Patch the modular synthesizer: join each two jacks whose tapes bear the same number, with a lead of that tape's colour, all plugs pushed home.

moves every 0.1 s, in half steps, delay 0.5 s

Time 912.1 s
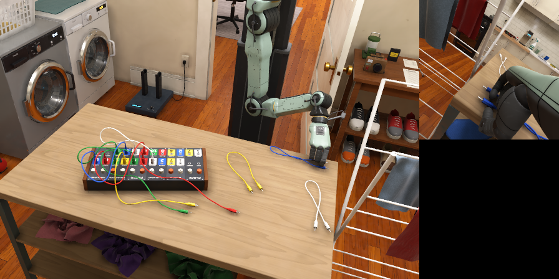C538 R629750548506599485479487403012t522534628i523579630m508552590r487548580e571738637

Ri501495500
R500504500i501495500
Rt500502500i501495500
Rt500502500i500495500
R500504500t500503500i500495500
Rt500504500i500495500
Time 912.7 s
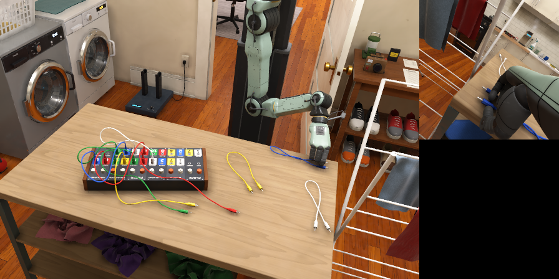C538 R629750548506599485479486403006t522538629i524574631m508552590r487548580e571738637

Rt500500499i500499500
Rt501503498i501497498m500500498r500501499
R500504500t501503498i501496497m500500497r500501497
Rt501505498i501495497m500500496r500500497
Rt501506498m500500496r500500497
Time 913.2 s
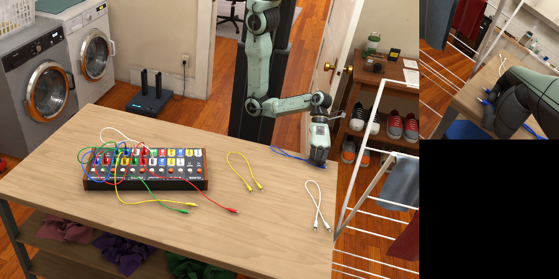C538 R629750548506599485479486403000t522541629i525567631m508552590r487548580e571738637

Ri501494498r500500497
Rt500507497i501494497m500500497
Rt500508497i501493496r500501498
hold
R500488500500500500500t501509497i502492496
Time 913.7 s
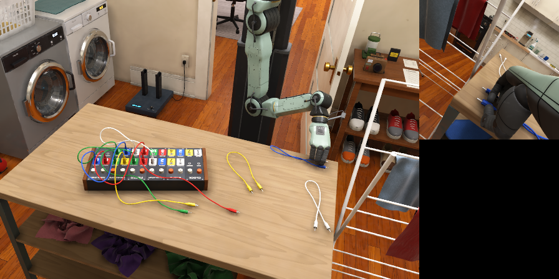C538 R629750548506599485479486403000t522541628i525566630m508552587r487549577e571738637

R498466501497502499500i502491495
R499440498494502496500t502509496
R500418494491500493500t501510495i501490494
R498402484486500493500
R498392473484500491500t501511494i502489493m500500499r500500499
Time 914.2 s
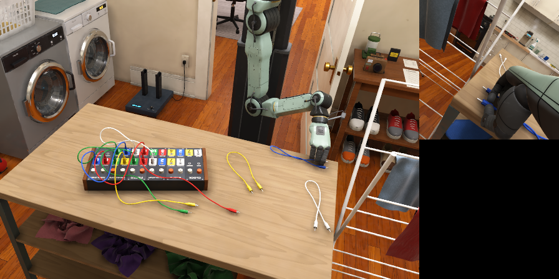C538 R630750548506599485479486403000t522542628i525566631m508553583r487549574e571738637

R497390465481500490500
R496390458479500489500t502512494i503488493
R496390457476500488500
R496392458474502489500t501513494i502487492m500500499r500500499
R497394460474502489500t501514493i499486491
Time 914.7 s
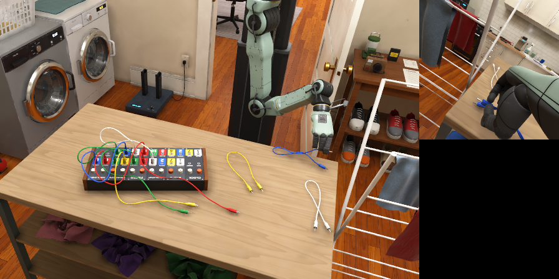C538 R629732546510597478478480404000t522542629i525566631m508552583r487550574e576737633

R497392460474500489500
R497390465472500489500t502515492
R496388469472502489500i500485490m500500499
R497386477475502491500
R500384485476500492500t503516491i501484489r500501499
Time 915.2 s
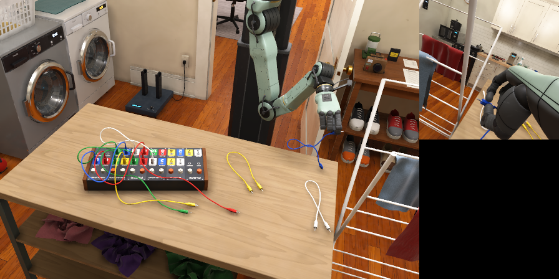C538 R629701534520589458475464410000t523542629i529565631m508553582r487550573e586733621

R499386492478500494500
R499388496480500493500t503518490i504483489m500501499
R499394498483500494500
R500408500486500497500i504482488r500500499
R496424500481500497500t502519489m500500499
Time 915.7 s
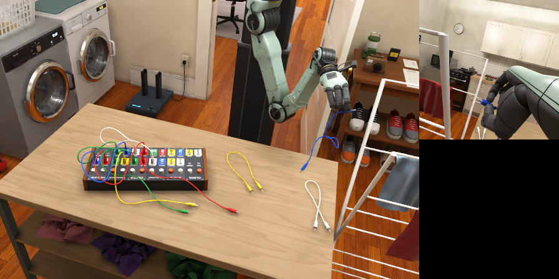C538 R628673524527575440470447421000t522542629i526566631m508553581r487550572e596726608

R491440499472496494500
R481456497463496493500t502520488i504481486m500500499r500500499
R473466491457496494500
R470472490453496495500t503521488i504480486m500500499
R468476489454498497500
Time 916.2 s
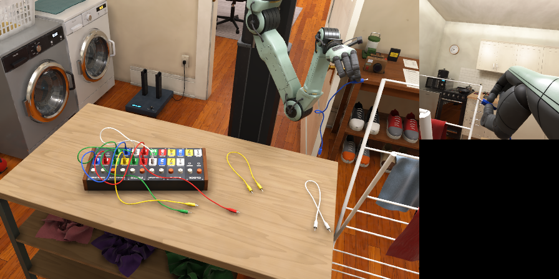C538 R629640522531561427467435432000t523542629i525566631m508553580r487551571e609712594

R463480489455500501500t503522487i504479485m500500499r500501499
R461484488456502502500
R455486485455504505500t503523486i504478484
R447486480455508511500
R439488477456510515500t504524485i505477483m500500499r500500499
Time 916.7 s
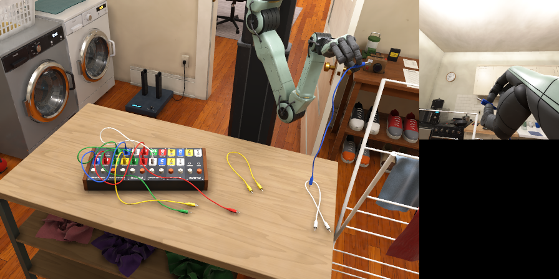C538 R624626520536531412465417457000t523543629i525566631m508553578r487551570e599719597

R442492478468510517500
R447496480481510518500
R453496484486512519500
R455496483488512518500
R454498482496512517500
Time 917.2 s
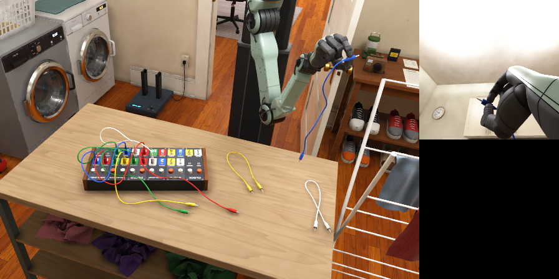C538 R612619516532495405470405495000t523543629i525566631m508553577r487552569e582729605

R454502482503512518500
R457502485506512521500
R455502485509512522500
R452506482518512523500
R446510478527512526500
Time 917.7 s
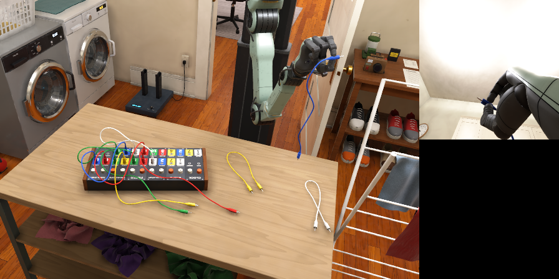C538 R597616511525480405487402517000t523543629i525566631m509553577r487551568e572730604

R446510478534510527500
R454512482537506524500
R459514484539504521500
R464516484540504519500
R466520485542502518500
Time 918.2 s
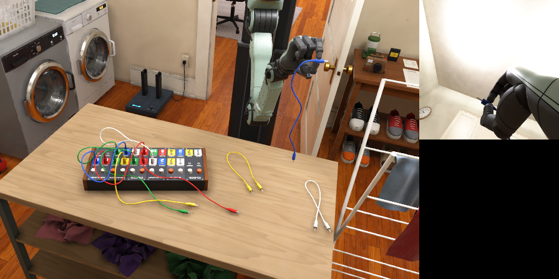C538 R584618505517492402509401509000t524543629i525566631m509553577r487551568e565727598

R471524486545500515500
R471526486548500513500
R477532490546498514500
R484542491544494513500
R484558493532494509500
